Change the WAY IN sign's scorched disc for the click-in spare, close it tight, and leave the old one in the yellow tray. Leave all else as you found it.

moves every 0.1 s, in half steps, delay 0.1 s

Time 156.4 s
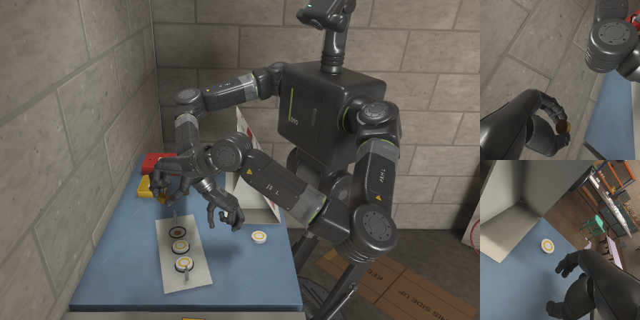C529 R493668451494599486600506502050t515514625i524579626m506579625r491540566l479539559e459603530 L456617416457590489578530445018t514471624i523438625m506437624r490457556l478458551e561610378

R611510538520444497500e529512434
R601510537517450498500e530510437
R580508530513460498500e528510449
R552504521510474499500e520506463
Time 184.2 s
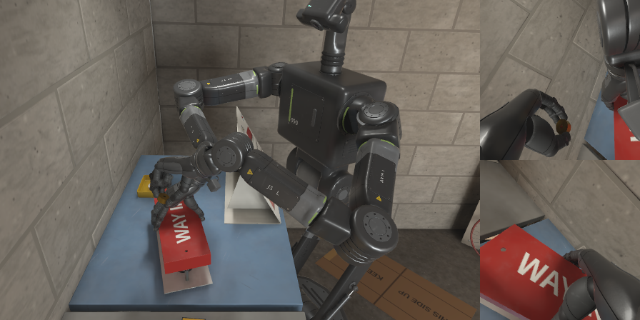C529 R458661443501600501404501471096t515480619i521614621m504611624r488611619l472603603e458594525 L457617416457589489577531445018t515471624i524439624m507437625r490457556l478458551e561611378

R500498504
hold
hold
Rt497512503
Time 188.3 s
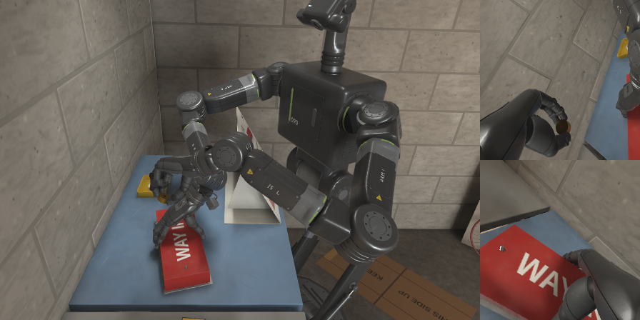C529 R458678444502600493404500472096t516478618i521616620m504612624r487612619l472603603e460605527 L456617416456589489577531445018t515471624i524439625m506438624r490457556l478458551e561611378

Rt500496497i500506495m500507495r500507496l500507495
Rt499491494i500510490m500511492r500511492l499512491
Rt498492494i500512488m500510492r500508493l499511491
Rt499497497i500508492r500506495
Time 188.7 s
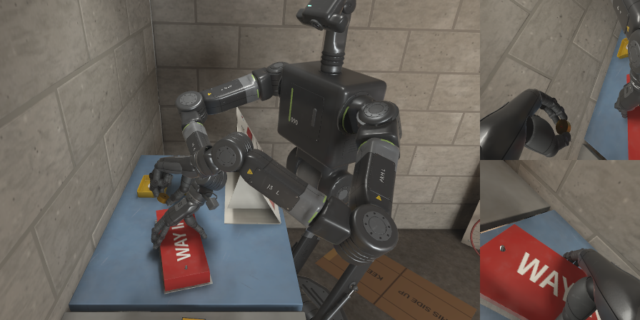C529 R458678444503600493404501472096t516472615i521621617m504619618r487619615l472609599e460605527 L456617416457589489577531445018t515471624i524439625m506438624r490457556l478458551e561611378

Ri500500499l500505495
Ri500496503l500504496
Rl499504496
Rl499504496 Lt501480494i498509497m499509496
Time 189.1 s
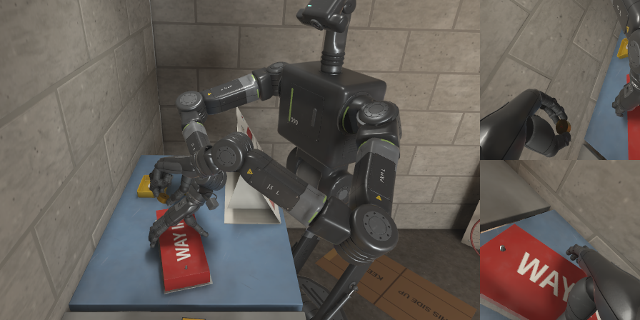C529 R458678444503600493404501472096t515469612i521625611m504625613r487625610l472616594e460605527 L456617416457589489577531445018t515471624i524439625m506438624r490457556l478458551e561611378

hold
Rl499504496
R501494503
R501474503
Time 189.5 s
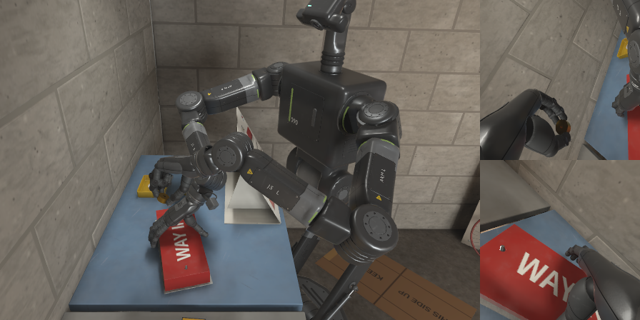C529 R458678444503600493404501472096t515469612i521624612m504625613r487625610l472618591e460605527 L456617416457589489577531445018t515471624i523439625m505438624r490457556l478458551e561611378

R501450503e492468502
R501430503500498500500
R500420509502494501500
R499420522501486503500
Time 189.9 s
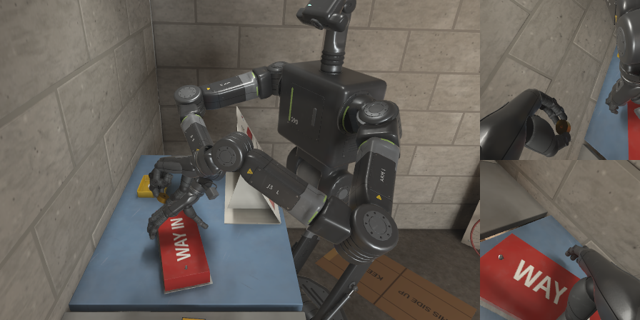C529 R458668444503600494404501471096t515469612i521624612m504625613r487625610l471619590e459600528 L456617416456589489577531445018t515471624i523439625m505438624r490457556l478458551e561610378

R499424540503474504500
R497444564504458505500e478448586
R494466583505444507500
R493492596504436509500 Lt500480494i499509497m500509497
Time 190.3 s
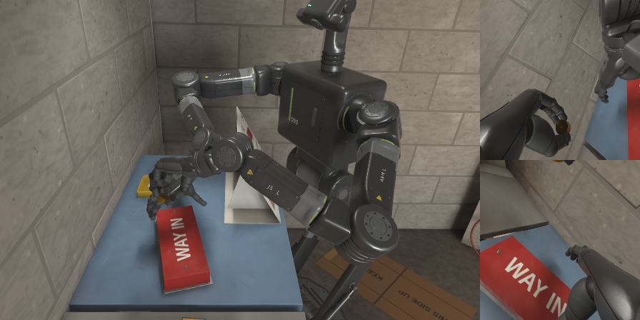C529 R457655453501600496412499452096t515469612i521624612m504625613r487625610l471619590e455591538 L456617416456589489577531445018t515471624i523439625m505438624r490457556l478458551e561611378

R493510601504434509500
R495522602505432507500e514482628
R493524601507432508500e523478626
R494524604507430508500e530472616
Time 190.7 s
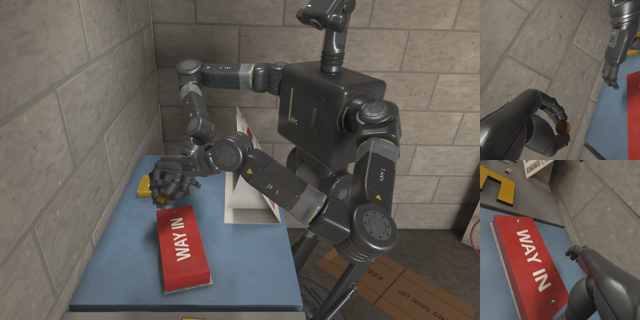C529 R456658472495600499443496418096t515469612i521624612m504625613r487625610l471619590e456586564 L456617416456589489577531445018t513471624i524439625m506437625r490457556l478458551e561611378

R495524602506432510500e533464598 Le500500500
R495522593504436509500
R495520584505442507500
R495518572504448505500
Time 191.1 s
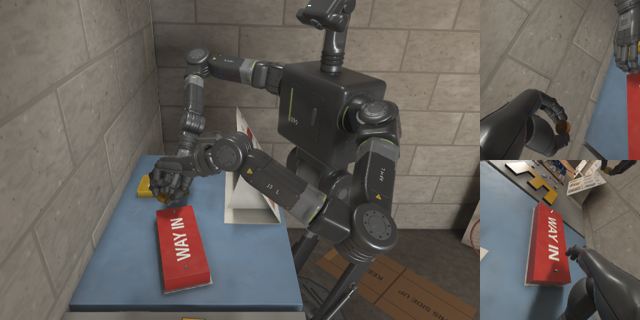C529 R455662492489599499485497401096t515469612i521624612m504625613r487625610l471619590e462580584 L456617416456589489577531445018t513471624i524439625m506437625r490457556l478458551e561611378

R494514561504458505500 Lt503481494m500510495
R493510551503466506500e511474513
R495510547503468506500e518514535
R497512551504466505500e527548556
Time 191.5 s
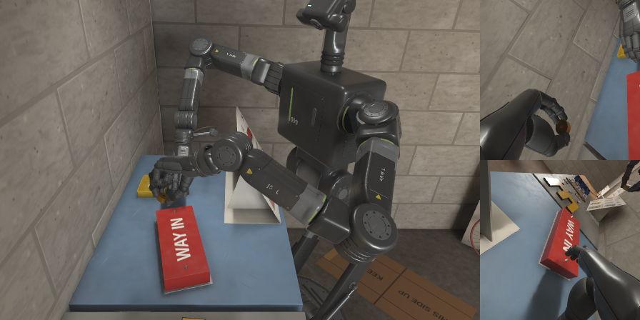C529 R453665503486599498512500401096t515469612i521624612m504625613r487625610l471619590e465571588 L456617416457589489577531445018t514471624i524439625m506437624r490457556l478458551e561611378

R499516565504456505500e536564567
R498518579505446507500e538562564
R496516575502448508500e535546549 Le502498501
R498512558503458506500e523526529
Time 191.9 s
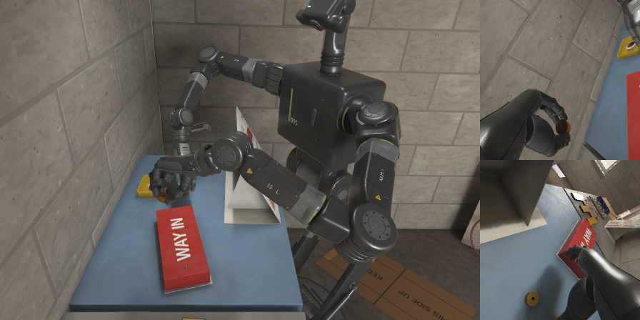C529 R453669516483598496542503409096t515469612i521624612m504625613r487625610l471619590e472581600 L456617417457589489577531445018t514471624i524439625m506437624r490457556l478458551e560611378

R500506534503474504500
hold
hold
hold
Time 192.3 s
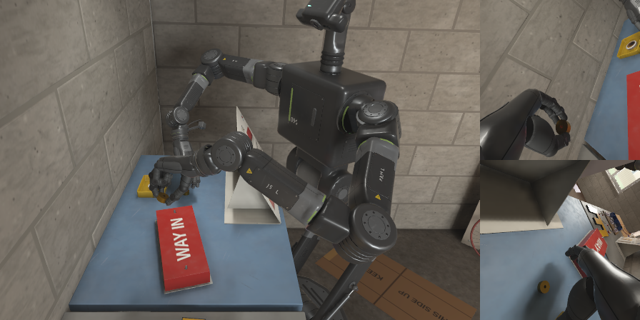C529 R452670522482598494555505417096t515469612i521624612m504625613r487625610l471619590e475585604 L456617416457589489577531445018t514471624i524439625m506437624r490457556l478458551e560611378

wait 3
R503498499
hold
hold
R503498499i500499501
Rt500504503i501496504m501497502r500493503l500500499
Rt500510507i502490509m501492506r500464507l501483512
Rt500515509i502485510m502486509r501425485l504447513
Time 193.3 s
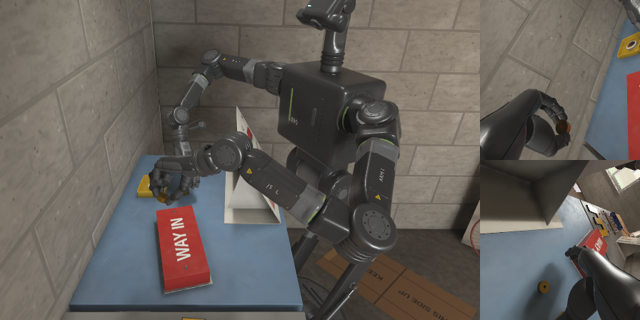C529 R452670522482598494555505417096t515470612i521623613m504624614r487623611l471619591e475585604 L456617416457589489577531445018t514471624i524439625m506437624r490457556l478458551e560611378

Rt498515508i502485508m502485509r502428463l507426486
Rt501510505m501489506r504457455l506441457
Rr502488468
Rt501501501l501497478
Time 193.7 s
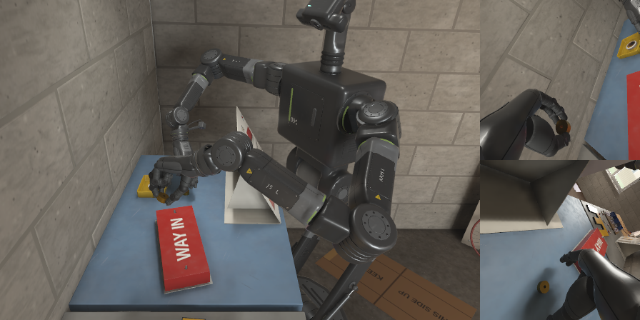C529 R452670522482598494555505417096t514486622i524607624m506608624r489542581l478542583e475585604 L456617416457589489577531445018t514471624i524439625m506437624r490457556l478458551e560611378

Lt503480493m500509496
Rl500501497
Rl500500498
R503498499t500505501i500492501m500495500
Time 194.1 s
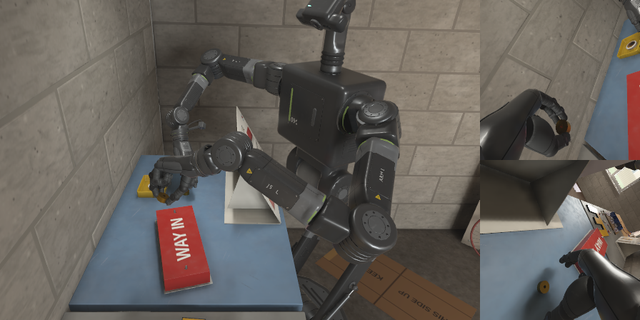C529 R452670522482598494555505417096t515487623i524606624m506606625r490540566l479539561e475585604 L456617416457589489577531445018t515471624i524439625m506437624r490457556l478458551e560611378

R501502498501500498500t500510501i500486501m500489500
R501506498502500496500t500514501i500485501m500487500
R502508496503500495500t500512501i500487500m500487500
R502508496502500492500i500487500m500487500
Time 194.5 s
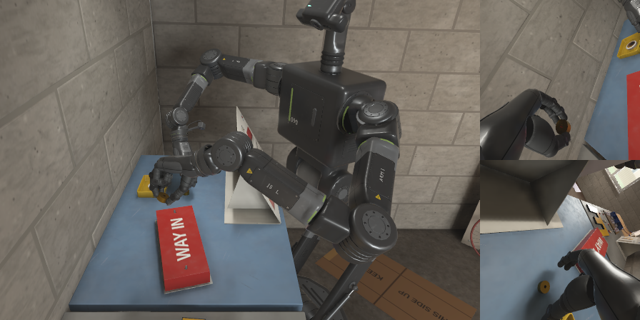C529 R452671522483598495555505417084t515496624i524593625m506596625r490540566l478539560e474585603 L456617416457589489577531445018t515471624i524439625m506437624r490457556l478458551e560611378

R500510496503500490500i500488500m500488500
R498514495503500490500t500502498i500495500m500488500
R498514495503500490500t500507499i500496500m500495500
R500514496503500490500t500510500m500496500
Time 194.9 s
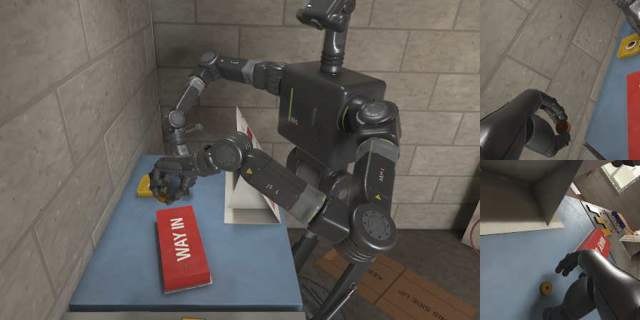C529 R452674521489599497555503417061t515504625i524579625m506581625r490540566l478539560e472586600 L456617416457589489577531445018t515471624i524439625m506437624r490457556l478458551e560611378

R500514496503500490500t500511500
R500516496503500490500t500503500i499497500m500496500r500500499
R499518497503500490500i500499500m501500500r501500500
R499518497504500493500t500500499r501500500
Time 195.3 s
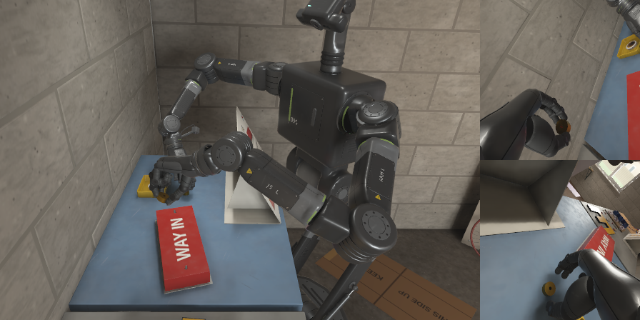C529 R452677521496600499555501417046t515515625i524576625m506576625r490540566l478539560e469588596 L456617416457589489577531445018t515471624i524439625m506437624r490457556l478458551e560611378

R501518498t500510499i500497500m500497500r500500499l501500499
R503516499501500498500t500503500i500501500m499500500r499500500l501500500
R502516501
R502514501m500502500
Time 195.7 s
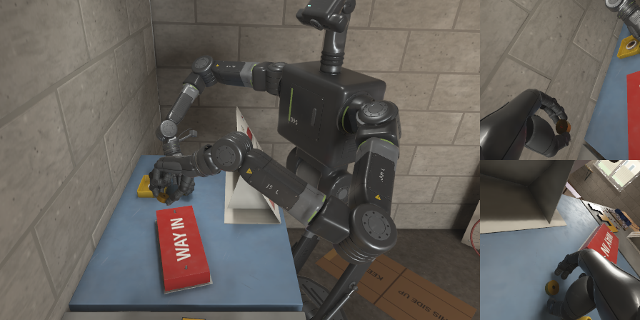C529 R451681520500600500556500417040t515520624i524574625m506575625r490540565l479539559e467590593 L456617416457589489577531445018t515471624i524439625m506437624r490457556l478458551e561611378

R501512498t500499500
R503508499
R503504499
hold
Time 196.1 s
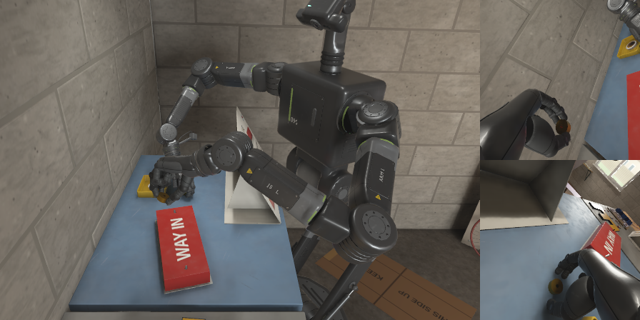C529 R451684520500600500556500417045t515517624i524576625m506576625r490540566l479539559e467592592 L456617416457589489577531445018t515471624i524439625m506437624r490457556l478458551e561611378

hold
Rt500504500i500496500m500497500
Rt500509500i500491500m500491500
Rt500512500i500488500m500489500
Rt500511500i500488500m500488500
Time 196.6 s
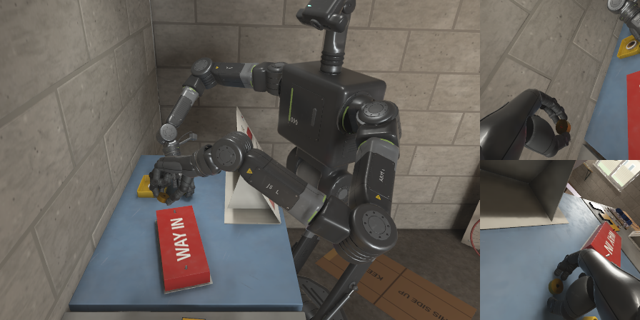C529 R451684520500600500555500417034t515522624i524571625m506571625r490540566l479539559e467592592 L456617416457589489577531445018t515471624i524439625m506437624r490457556l478458551e561611378

Rt500508500i500495500m500495500
Rt500504500i500496500m500496500
Rt500505498i499497499m500498499
Rt501513496i499493498m500494498r500500497l500500498
Rt502520493i498490496m500491496
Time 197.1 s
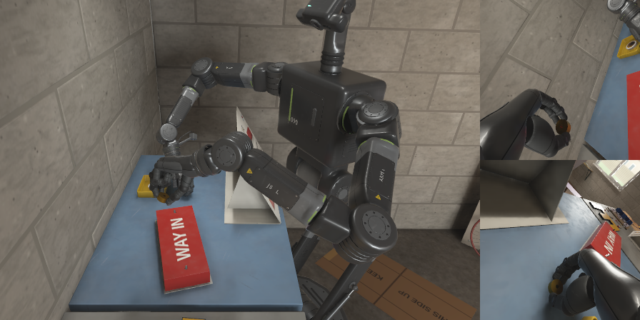C529 R451684520500600500555500417021t515528624i524563626m506563625r490540566l479539559e467591592 L456617416457589489577531445018t515471624i524439625m506437624r490457556l478458551e561611378

Rt502520494r500500497l501500497
Rt502521494i498489497m499490496r500500497l501501497
Rt502520494
Rr500500497l500500498
Rr500501497l500500498
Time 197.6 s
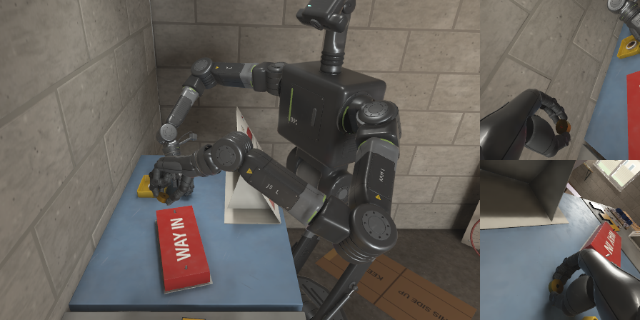C529 R451684520500600500555500417018t515530624i524562625m506562625r490540561l479540555e467592592 L456617416457589489577531445018t515471624i524439625m506437624r490457556l478458551e561611378

hold
Rr500501497l500501498
hold
hold
Rr500501499l500501499 Le505478491
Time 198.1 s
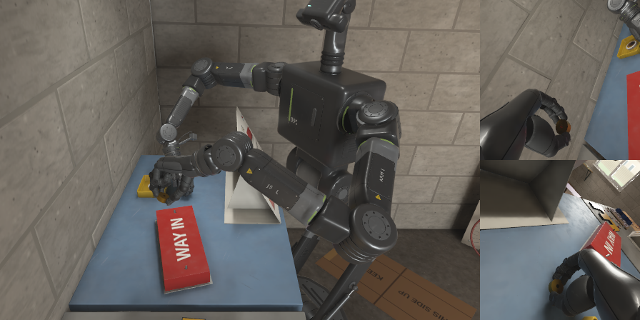C529 R451684520500600500555500417018t515530624i524562625m505562625r490541557l478540552e467592592 L456617416457589489577531445018t515471624i524439625m506437624r490457556l478458551e561611378

Le510454482
Le512438477
Rt501520493i498489496r500501499l500501499 Le510438481
Le512434482
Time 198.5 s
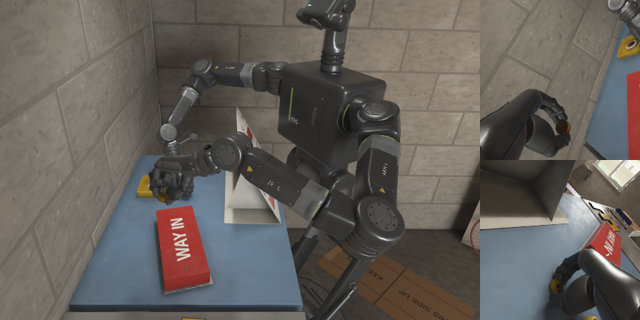C529 R451684520500600500555500417018t515530624i524562625m505562625r490542557l478541552e467591592 L456617416457589489577530445018t515471624i524439625m506437624r490457556l478458551e562604375

Le507436488
Le508434489
Le507436492
Re500500500 Le503436495
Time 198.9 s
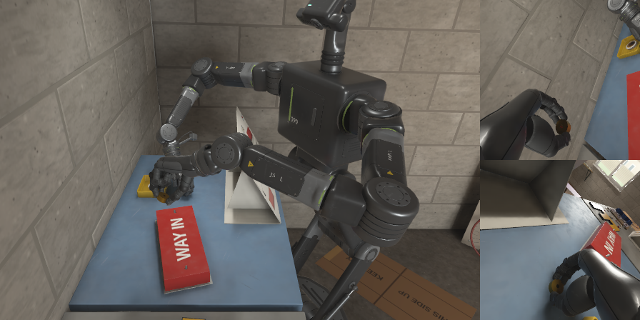C529 R451684520500600500555500417018t514530624i524562625m505562625r490542556l478542551e467591592 L456617417457589489577531445018t515471624i524439625m506437624r490457556l478458551e564591372

Re500502500 Le501438498
Le502438501
L502498501e497436505
Le495434509
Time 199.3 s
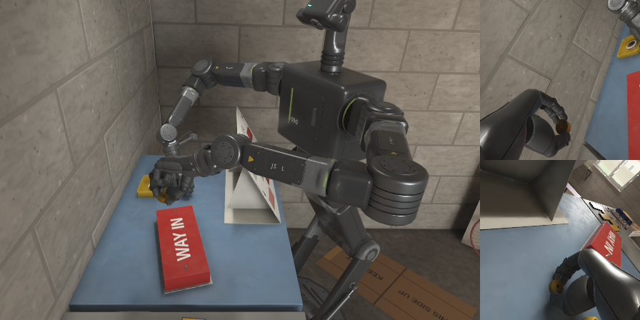C529 R451684520500600500556500417018t514530624i524562625m505562625r490542556l478542551e467592592 L456617416457589489577531445018t515471624i524439625m506437624r490457556l478458551e565579372

Le493436512
Le495438513
Le493438517
Le493444517
